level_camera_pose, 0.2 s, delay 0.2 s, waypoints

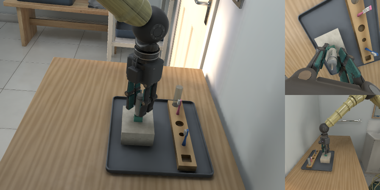R 41 477 641, -1 100 0, 78 1 -63, 33. Base. Camera 582, 6 57 82, 99 -10 0
R510619410499600500578501437033 B500500500

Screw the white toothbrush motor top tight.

R510619410500600500595500470033
